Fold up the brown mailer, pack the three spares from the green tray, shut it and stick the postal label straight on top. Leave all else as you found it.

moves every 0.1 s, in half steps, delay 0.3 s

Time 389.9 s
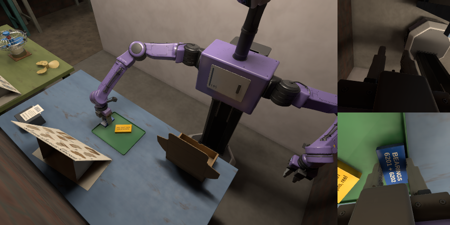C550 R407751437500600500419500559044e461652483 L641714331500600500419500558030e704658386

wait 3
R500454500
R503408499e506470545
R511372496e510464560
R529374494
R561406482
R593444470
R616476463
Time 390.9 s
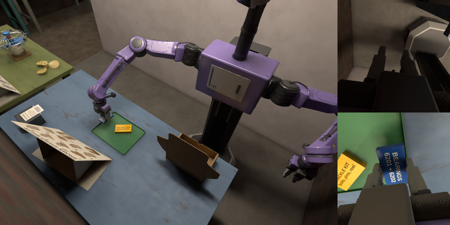C550 R408735436499600499419500559044e463647493 L641714331500600500419500558030e704658386

R624490460
R628498459
R628500459
R630500460e499500497
R629500458e496498489
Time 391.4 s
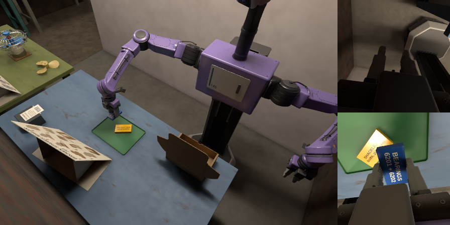C550 R430725429499600500419499559044e466646501 L641714331500600500419500558030e704658386

R631500458e493488473
R628500459e491476461
R628498459e490470449
R629500458e490468436
R628500455501498498500e491464419
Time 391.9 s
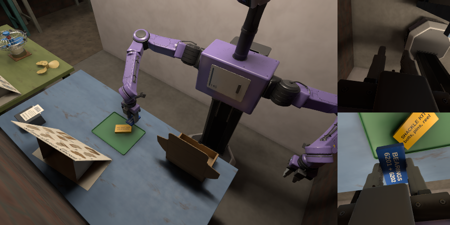C550 R458725419499600500419499559044e465643498 L641714331500600500419500558030e704658386

R626500450e495462401
R622500444e501460391
R621498436e509468379
R616500429
R610500423
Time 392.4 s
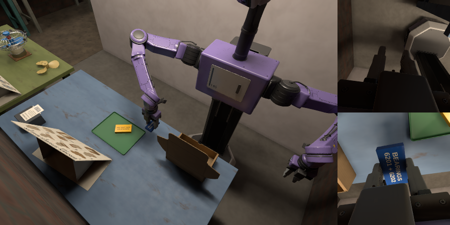C550 R486725408499600501419499559044e463635478 L641714331500600500419500558030e704658386

R602506415e542486368
R599510409e549500373
R595516402e555514378
R586520407e559520390
R560516435
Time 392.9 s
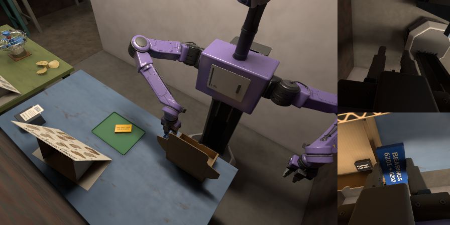C550 R511726391499600501419499559044e470630448 L641714331500600500419500558030e704658386

hold
R508500493
hold
hold
R499538497
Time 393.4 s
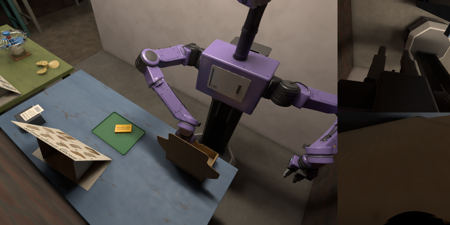C550 R524729376500600501419499558044e478633433 L641714331500600500419500558030e704658386

R501576498e505544478
R500604500500498500500e505564474
R500602500e506566476
R499580502
R501552503
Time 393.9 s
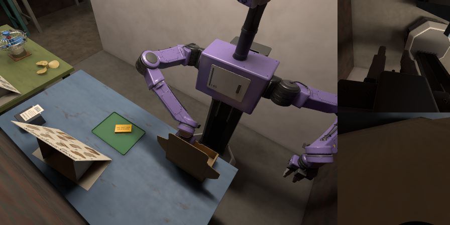C550 R524737376500600501419499558044e479639430 L641714331500600500419500558030e704659386

R502524501
R502510501500500500513
R500504500
R500504500500500500500
hold
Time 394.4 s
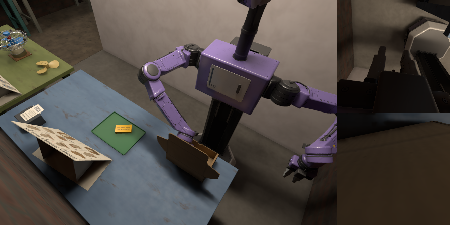C550 R524751376500600500418500558044e480647427 L641714331500600500419500558030e704658386

hold
hold
R499454502
R497410501500500500504e487446525
R491380509e479428541
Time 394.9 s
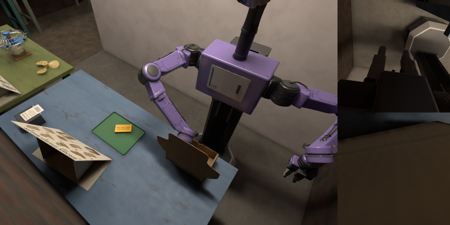C550 R524752376500600500418500558057e480647427 L641714331500600500419500558030e704658386

R483384523500500500512e477432551
R461410548e465442572
R440438569500504500505e457458590
R422466585502510501500e449478608
R414482588503516499500e452490616
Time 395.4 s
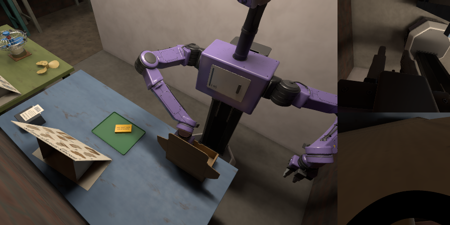C550 R521730380500600499418500558073e476633437 L641714331500600500419500558030e704658386

R408494588503524499500e458498622
R404498581502530501500e464510622
R397500572502536501500
R392500563502540501500
R386500553502542501500
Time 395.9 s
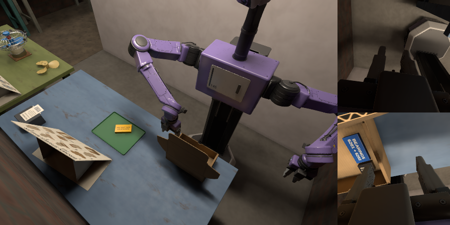C550 R502725399500600499427501568078e465631464 L641714331500600500419500558030e704659386

R383500546502544501500e497528593
R379500539502544501500
R379502535502542501500
R376500531502542501500
R378502532502542501500
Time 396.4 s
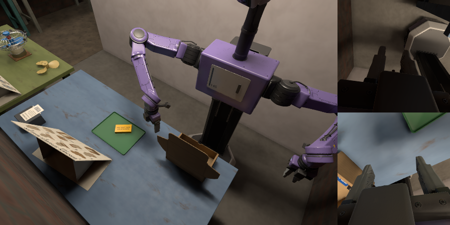C550 R477725411500600500453500588078e464636487 L641714331500600500419500558030e704658386

R376506531499540502500e503522528
R378512532499536502500e501520518
R378518532501534503500e498516504
R386520529501530503500
R421516519502520501500
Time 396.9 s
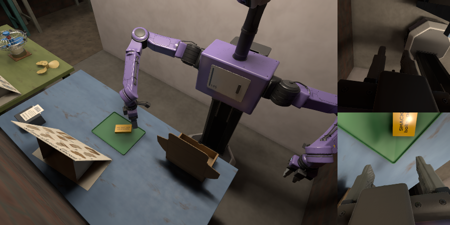C550 R449726418501600500482500598078e464641495 L641714331500600500419500558030e704658386

R461506509
R490502502499502502500
hold
hold
R502540501
